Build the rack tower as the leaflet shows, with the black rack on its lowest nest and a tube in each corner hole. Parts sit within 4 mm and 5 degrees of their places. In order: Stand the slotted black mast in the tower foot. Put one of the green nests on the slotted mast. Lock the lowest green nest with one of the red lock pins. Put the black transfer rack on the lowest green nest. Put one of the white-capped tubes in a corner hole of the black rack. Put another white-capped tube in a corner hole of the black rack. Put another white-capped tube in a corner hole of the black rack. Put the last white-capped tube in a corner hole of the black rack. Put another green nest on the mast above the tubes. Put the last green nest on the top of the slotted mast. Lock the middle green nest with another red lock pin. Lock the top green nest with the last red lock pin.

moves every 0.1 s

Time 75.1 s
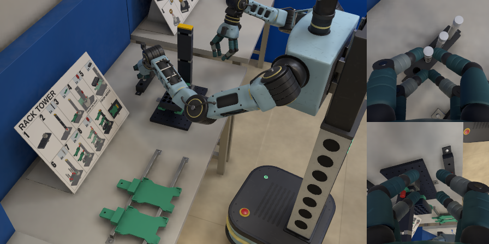C544 R539734598477593470580500440022t519481631i519519631m481520631r481480631e616718637 L460752593477579557593500538008t518513630i519488631m481495630r481506630e515718498

L512468479501503500500
L517464468501504500500
L520463456501505499500
L522462446501505499500
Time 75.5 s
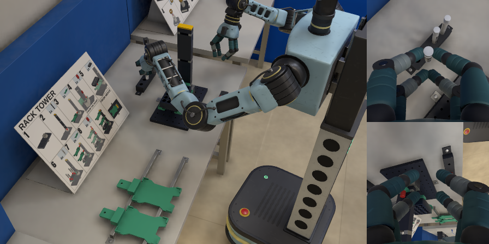C544 R539734598477593470580500440022t519481631i519519631m481520631r481480631e616718637 L464742587478578559594500535008t518513630i519488631m481495630r481506630e514719489

L522462441501506499500
L522462438501506499500
L525464440500507499500e503491446
L530468444500507499500
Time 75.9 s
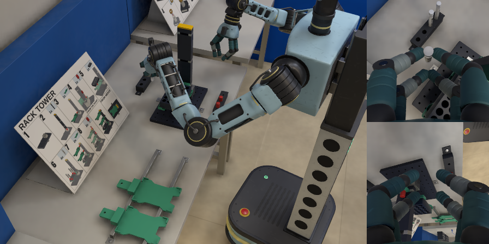C544 R539734598477593470580500440022t519481631i519519631m481520631r481480631e616718637 L470730568481577561595499530008t518513630i519488631m481495630r481506630e515719471

L540475455500507499500
L550484467501507499500
L559496484501507499500
L563506497500506499500
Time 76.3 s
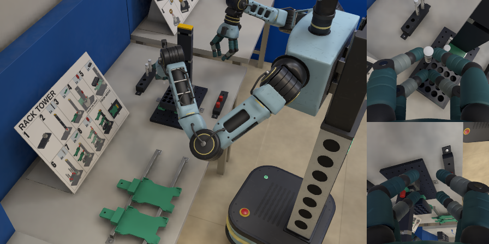C544 R539734598477593470580500440022t519481631i519519631m481520631r481480631e616718637 L485723554486576563597499523008t518513630i519488631m481495630r481506630e519717457

L558513506500505499500
L549516510500504499500
L534515509
L521511506
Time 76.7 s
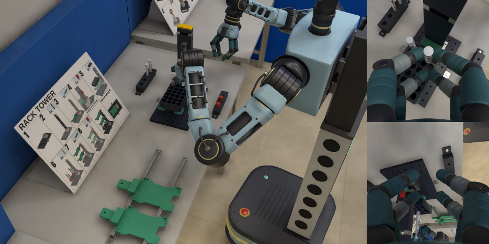C544 R539734598477593470580500440022t519481631i519519631m481520631r481480631e616718637 L502727556489576564598499518008t518513630i519488631m481495630r481506630e522720454

L511507503
Lt500493498i500514494
hold
hold
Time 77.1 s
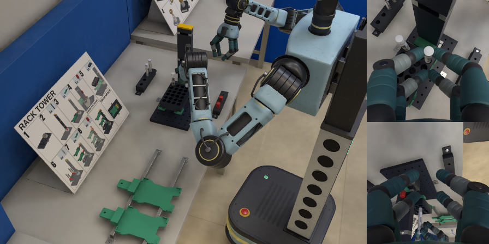C544 R539734598477593470580500440022t519481631i519519631m481520631r481480631e616718637 L504729557490576564598498518008t518513631i519489631m481495630r481506630e523721454

hold
L501501500
L502504500
L502508500
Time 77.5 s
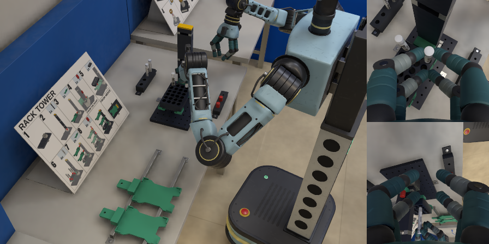C544 R539734598477593470580500440022t519481631i519519631m481520631r481480631e616718637 L504730557490576564598498518008t518513631i519489631m481495630r481506630e523721454

L502512500501500501500
L501515500
L501516501500500501500
L502514501
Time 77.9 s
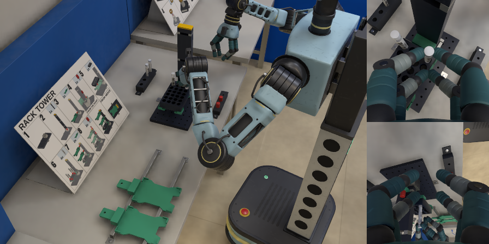C544 R539734598477593470580500440022t519481631i519519631m481520631r481480631e616718637 L504734557489576564598499518008t518513631i519489631m481495630r481506630e525723453

L502511501498500501500
hold
hold
hold
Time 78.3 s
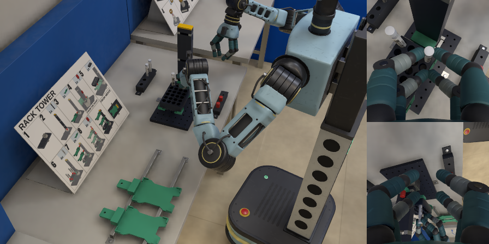C544 R539734598477593470580500440022t519481631i519519631m481520631r481480631e616718637 L505737557489577563598500518008t518513631i519489631m481495630r481506630e525723453

hold
Lt500496499i500506498m500506498r500494498
Lt499500500i500499500m500499500r500499500
Lt500502500i500498500m500498500r500502500
Lt500504500i500496500m500496500r500504500
Lt500507500i500493500m500489500r500510500
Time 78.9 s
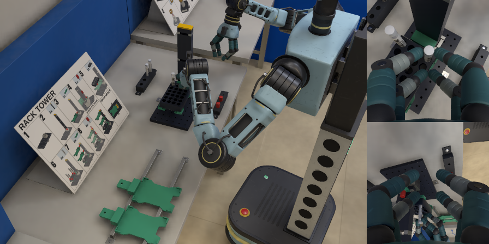C544 R539734598477593470580500440022t519481631i519519631m481520631r481480631e616718637 L505737557489577563598500518015t518516631i519486631m481492631r481509631e525723453

Li500494500m500489500r500510500
Lt500501500i500496500
hold
Lm500498500r500502500
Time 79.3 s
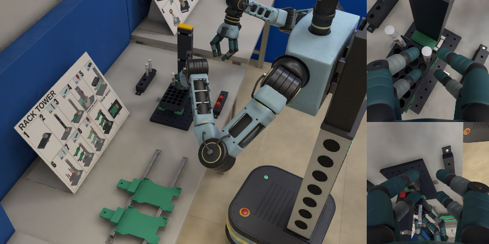C544 R539734598477593470580500440022t519481631i519519631m481520631r481480631e616718637 L505737557489577563598500518022t518519631i519481631m481482631r481518631e525723453

hold
hold
hold
L501497500
L501494499
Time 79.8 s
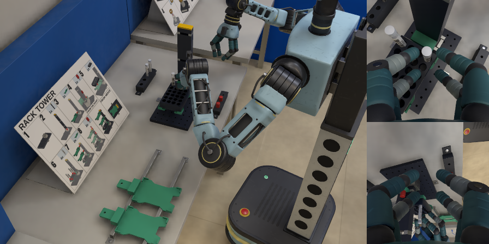C544 R539734598477593470580500440022t519481631i519519631m481520631r481480631e616718637 L505737557489577563598500518022t518519631i519481631m481481631r481519631e525723453

L500486499
L498477499
L492469500
L482465502500499500500
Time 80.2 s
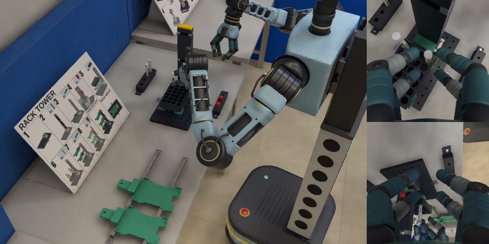C544 R539734598477593470580500440022t519481631i519519631m481520631r481480631e616718637 L504732557489577563598500518022t518519631i519481631m481481631r481519631e523722455

L469467507500497500500
L456474514499496499500
L446484522499495500500
L442494529499494500500
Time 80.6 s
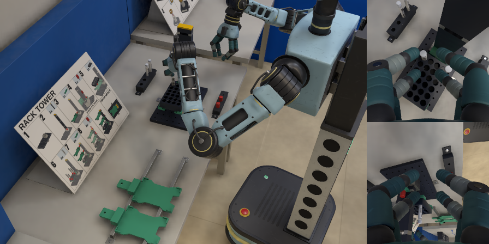C544 R539734598477593470580500440022t519481631i519519631m481520631r481480631e616718637 L493723560488577562598499520022t518519631i519481631m481481631r481519631e517719464

L444505536499493500500
L449514543499493501500
L456523549500493501500
L464531553500493502500
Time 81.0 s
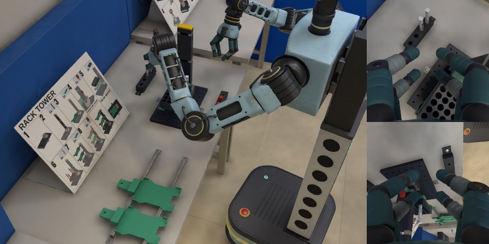C544 R539734598477593470580500440022t519481631i519519631m481520631r481480631e616718637 L475724572485578560596498527022t518519631i519481631m481481631r481519631e512717479

L472536555500493502500
L480540555500494502500
L486541551500494502500
L490539544500495502500
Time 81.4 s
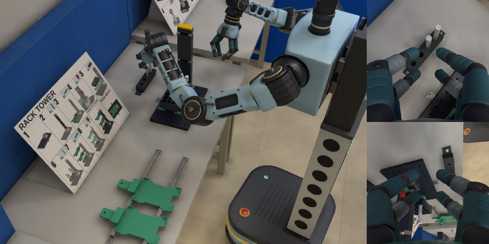C544 R539734598477593470580500440022t519481631i519519631m481520631r481480631e616718637 L465738592481579558594498534022t518519631i519481631m481481631r481519631e513716496

L494532533
L497524522
L499516512500498501500
hold
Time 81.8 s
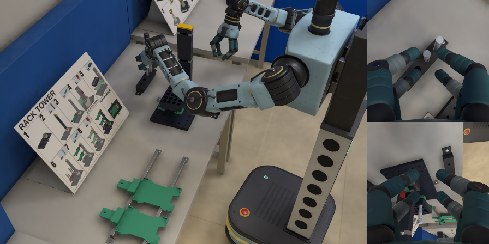C544 R539734598477593470580500440022t519481631i519519631m481520631r481480631e616718637 L463746601478579557593500536022t518519631i519481631m481481631r481519631e516715505

hold
hold
hold
hold
L500503499
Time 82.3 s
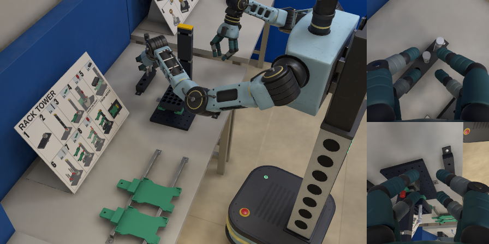C544 R539734598477593470580500440022t519481631i519519631m481520631r481480631e616718637 L463747601477579557593500537022t518519631i519481631m481481631r481519631e516715505

L500508499
L500513499
L500515499
L500514499500500501500
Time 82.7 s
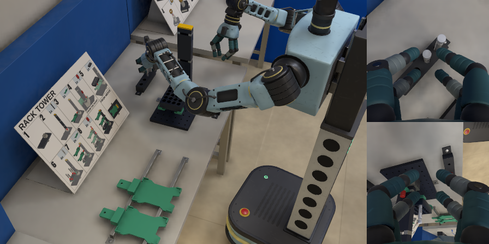C544 R539734598477593470580500440022t519481631i519519631m481520631r481480631e616718637 L463751601477579557593500537022t518519631i519481631m481481631r481519631e517716505

L500511499
L500507499
hold
hold
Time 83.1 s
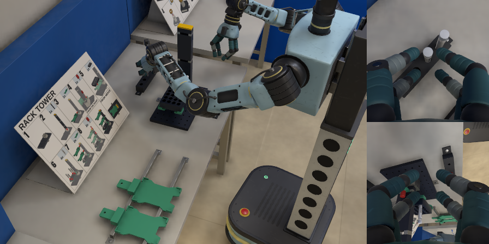C544 R539734598477593470580500440022t519481631i519519631m481520631r481480631e616718637 L463754601477579557593500537022t518519631i519481631m481481631r481519631e517717505

Lt500495500i500504500m500505500r500496500
hold
Lt500495500i500504500m500505500r500496500
Lt500495500i500504500m500505500r500496500
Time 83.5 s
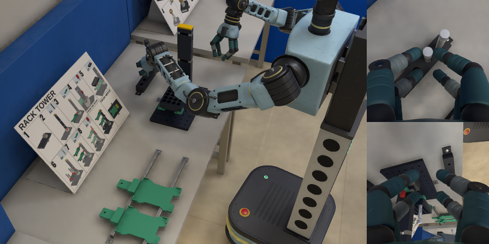C544 R539734598477593470580500440022t519481631i519519631m481520631r481480631e616718637 L463754601477579557593500537014t518514631i519484631m481486631r481515631e517717505

Lt500495500i500504500m500505500r500496500
Lt500499500i500499500m500505500r500496500
Lm500505500r500496500
Li500500499m500505500r500496500
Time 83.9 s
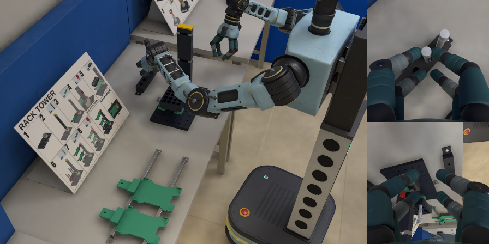C544 R540734598477593470580500440022t519481631i519519631m481520631r481480631e616718637 L463754601477579557593500537012t518512632i519484631m481490631r481512631e517717505

Li500501500m500505500r500496500
Lr500496500
Li500500501r500496500
Lt500497499i500503499m500503499r500498499
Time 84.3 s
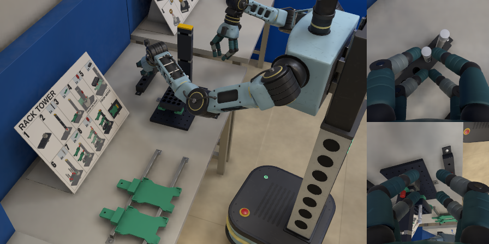C544 R539734598477593470580500440022t519481631i519519631m481520631r481480631e616718637 L463754601477579557593500537012t518512631i519484632m481494632r481508631e517717505

Lt500494498i500508497m500508496r500493497
Lt500491496i500514494m500514493r500488494
Lt500491497r500487494
Lt500492497i500513495
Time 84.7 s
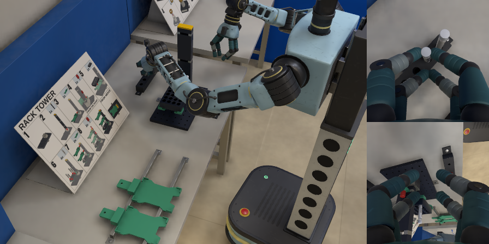C544 R539734598477593470580500440022t519481631i519519631m481520631r481480631e616718637 L463754601477579557593500537008t518510630i519485631m481496631r481507631e517717505

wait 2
L501495499
L501489498
L502480495500501500500e494494494
L504472488500502500500
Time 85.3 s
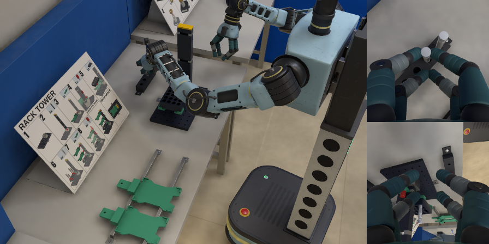C544 R539734598477593470580500440022t519481631i519519631m481520631r481480631e616718637 L463752601477579557593500537008t518510631i519485631m481496631r481507631e517717505

L508467476500505500500
L511464464500507500500
L515465451500510500500
L518467441501512500500
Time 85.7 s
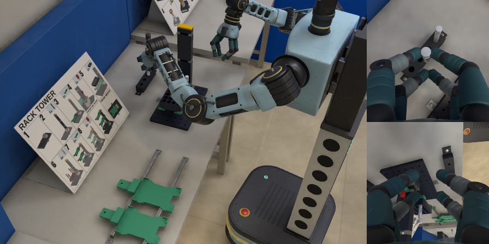C544 R539734598477593470580500440022t519481631i519519631m481520631r481480631e616718637 L466741591480578559595501531008t518510631i519485631m481496631r481507631e514717495

L520470435501513499500
L521473432501514499500
L521477430500514499500
L522481429501514500500
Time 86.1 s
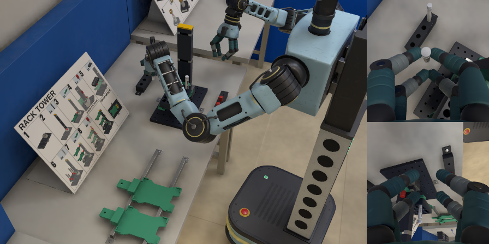C544 R539734598477593470580500440022t519481631i519519631m481520631r481480631e616718637 L472732570488577562598501518008t518510631i519485631m481496631r481507631e514718475

L522486429501514500500
L522490431501515500500e517487436
L519495439501513500500
L516499449501511500500
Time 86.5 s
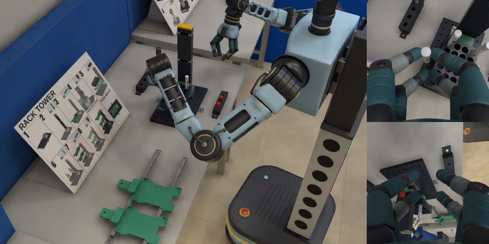C544 R539734598477593470580500440022t519481631i519519631m481520631r481480631e616718637 L478728548496576565600502503008t518510631i519485631m481496631r481507631e519716454

L512503465500508499500
L508505479500505499500
L504504490
hold
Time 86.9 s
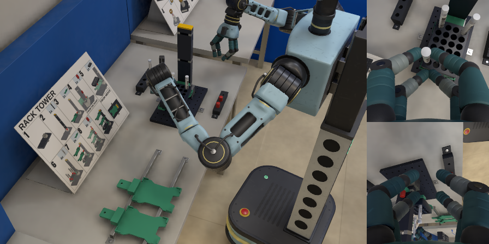C544 R539734598477593470580500440022t519481631i519519631m481520631r481480631e616718637 L481730540501576565600501497008t518510631i519485631m481496631r481507631e523713445

hold
hold
hold
L502501500
L503504500499500499500
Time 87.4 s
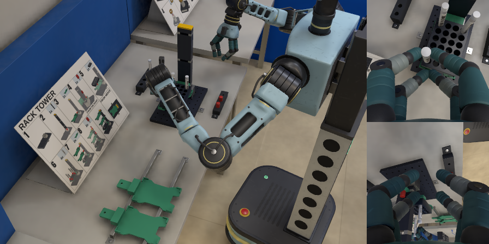C544 R539734598477593470580500440022t519481631i519519631m481520631r481480631e616718637 L481730539502576565600501496008t518510631i519485631m481496631r481507631e523713445

L503508500
L502511500
L502514500499500500500
L501516500
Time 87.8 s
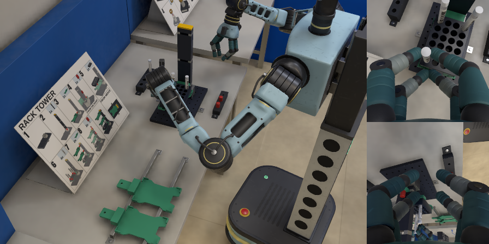C544 R539734598477593470580500440022t519481631i519519631m481520631r481480631e616718637 L482733539503577564600500496008t518510631i519485631m481496631r481507631e524714445

L501514500499500501500
L501511501498500501500
hold
L502503500
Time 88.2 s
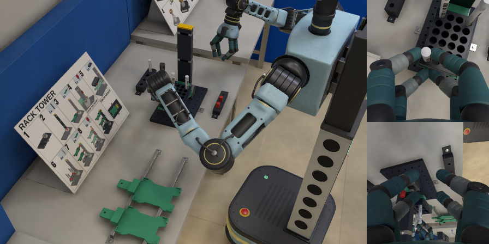C544 R539734598477593470580500440022t519481631i519519631m481520631r481480631e616718637 L482737539502578563600500496008t518510631i519485631m481496631r481507631e524715445

hold
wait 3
Lt500496498i500506498m500506497r500494497
Lt500501500i500499500m500501500r500501500
L501499500t500502500i500498500m500498500r500502500
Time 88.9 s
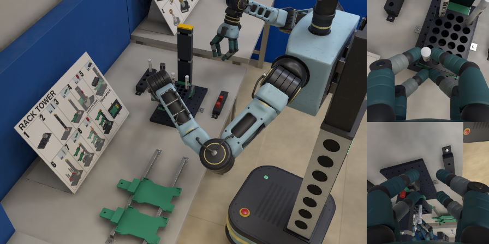C544 R539734598477593470580500440022t519481631i519519631m481520631r481480631e616718637 L482738539502578563600501496011t518511631i519484631m481495631r481509631e524715445

Lt500504500i500496500m500496500r500504500
Lt500509500i500492500m500487500r500510500
Lt500507500
Li500498500m500490500
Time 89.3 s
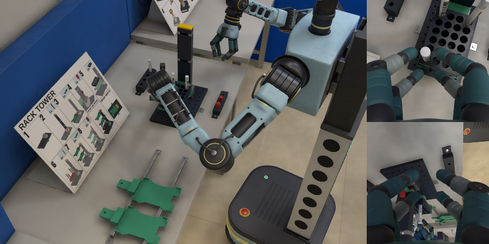C544 R539734598477593470580500440022t519481631i519519631m481520631r481480631e616718637 L482737539502578563600501496025t518518631i519477631m481484631r481517631e524715445

Li500503500
hold
hold
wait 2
L501497500
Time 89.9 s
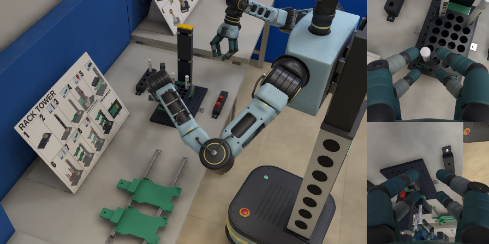C544 R539734598477593470580500440022t519481631i519519631m481520631r481480631e616718637 L482737539502578563600501496022t518519631i519481631m481481631r481519631e524715445

L501493500
L501484500
L500472501
L498464509500498500500
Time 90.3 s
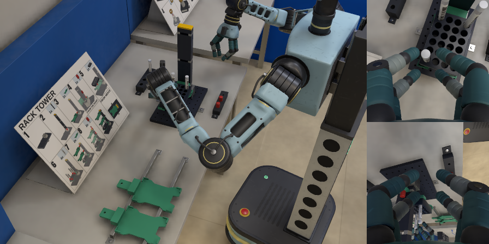C544 R539734598477593470580500440022t519481631i519519631m481520631r481480631e616718637 L482735539502578563600501496022t518519631i519481631m481481631r481519631e523714445

L496462520500496500500
L493467537500493500500
L490477552499491500500
L487487564499489500500
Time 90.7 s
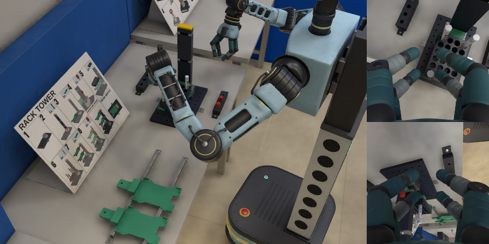C544 R539734598477593470580500440022t519481631i519519631m481520631r481480631e616718637 L479723549498578562600500502022t518519631i519481631m481481631r481519631e516713456

L486496570499488500500
L486505572500488501500
L487513572500488501500
L487520570500488501500
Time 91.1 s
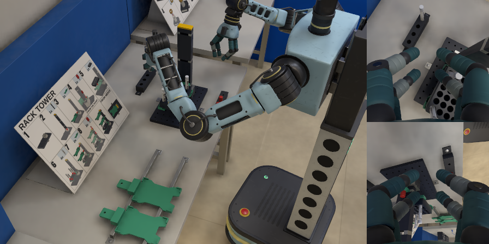C544 R539734598477593470580500440022t519481631i519519631m481520631r481480631e616718637 L474724571492579560599499515022t518519631i519481631m481481631r481519631e511714477

L487527568500488501500
L488533565500488502500
L488538562501488502500
L489540557501489502500
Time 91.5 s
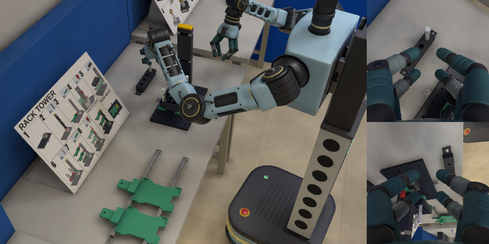C544 R539734598477593470580500440022t519481631i519519631m481520631r481480631e616718637 L470733593484580558596499527022t518519631i519481631m481481631r481519631e512713496

L490541550501490502500
L493537539
L496529526501495501500
L498519514501497501500
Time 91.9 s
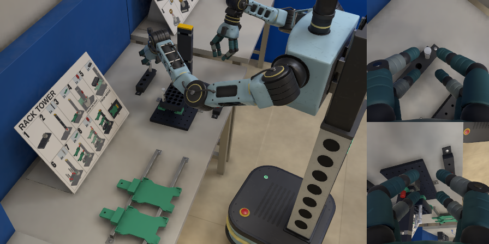C544 R539734598477593470580500440022t519481631i519519631m481520631r481480631e616718637 L466745607479579557594500535022t518519631i519481631m481481631r481519631e516712510

hold
hold
L501502499
L501501499
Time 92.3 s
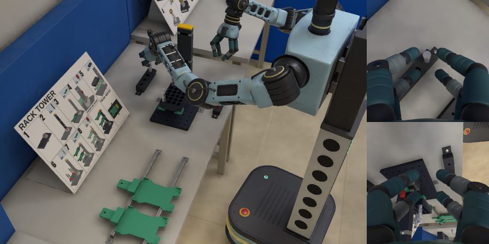C544 R540734598477593470580500440022t519481631i519519631m481520631r481480631e616718637 L466747609477579557593500537022t518519631i519481631m481481631r481519631e517712511

hold
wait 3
L500499498
hold
hold
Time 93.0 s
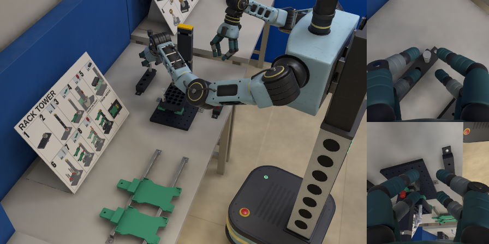C544 R540734598477593470580500440022t519481631i519519631m481520631r481480631e616718637 L466748609477579557593500537022t518519631i519481631m481481631r481519631e517712511

hold
L500503499
L500507499
L500512500500499500500
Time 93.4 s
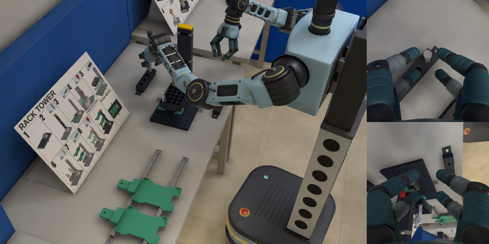C544 R540734598477593470580500440022t519481631i519519631m481520631r481480631e616718637 L466749609477579557593500537022t518519631i519481631m481481631r481519631e517713511

L500514500
L500513500
L501511499
hold
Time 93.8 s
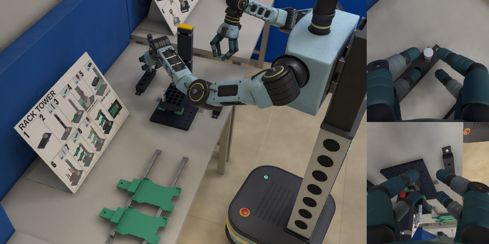C544 R539734598477593470580500440022t519481631i519519631m481520631r481480631e616718637 L466753609477579557593500538022t518519631i519481631m481481631r481519631e518714512

L501503499
hold
Lt500496500i500505500m500505500r500495500
hold
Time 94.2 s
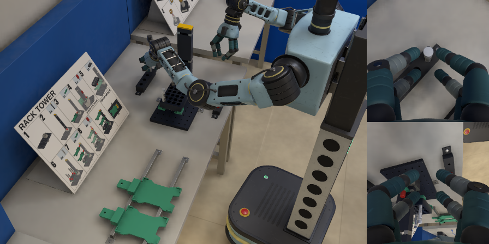C544 R540734598477593470580500440022t519481631i519519631m481520631r481480631e616718637 L466754609477579557593500538018t518517631i519483631m481483631r481517631e518714512

Lt500496500i500505500m500505500r500495500
Lt500496500i500505500m500505500r500495500
Lt500496500i500505500m500505500r500495500
Lt500496500i500505500m500505500r500495500
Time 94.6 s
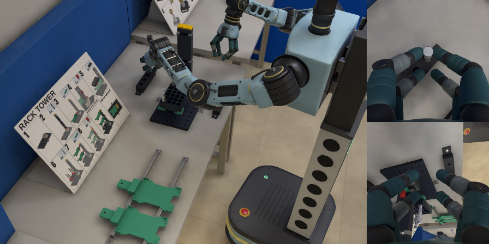C544 R540734598477593470580500440022t519481631i519519631m481520631r481480631e616718637 L466754609477579557593500538011t518513631i519487632m481489631r481511631e518714512

Lt500501500i500500499m500505500r500495500
Li500500499m500505500r500495500
Lm500505500r500495500
Lt500495499i500507498m500504498r500496498
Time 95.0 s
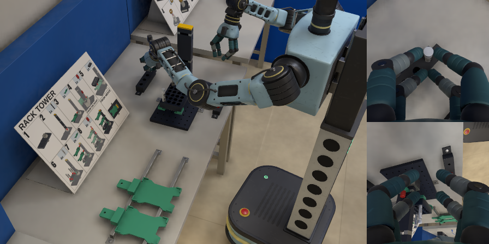C544 R539734598477593470580500440022t519481631i519519631m481520631r481480631e616718637 L466754609477579557593500538012t518515631i519487631m481493632r481507632e518714512

Lt500492497i500512496m500508495r500492495
Lt500490496i500515494m500511493r500489493
hold
Lm500510495r500490495
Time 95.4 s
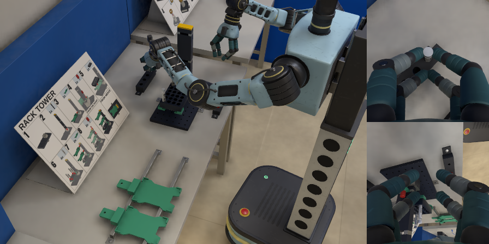C544 R540734598477593470580500440022t519481631i519519631m481520631r481480631e616718637 L466754609477579557593500538008t518512630i519488631m481494630r481506630e518714512

Lt500492497
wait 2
L501495499
L501491498
L502484495
L504478489500501500500
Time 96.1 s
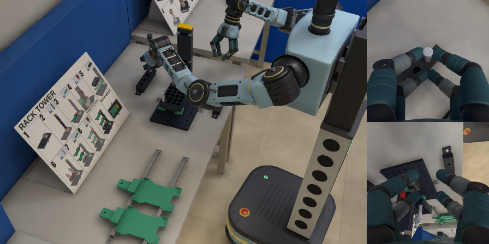C544 R539734598477593470580500440022t519481631i519519631m481520631r481480631e616718637 L466752609477579557593500538008t518512630i519488631m481494630r481506630e518714511

L507473479500503500500
L510469467500505500500e488504465
L513468454500507500500
L515468444500509500500
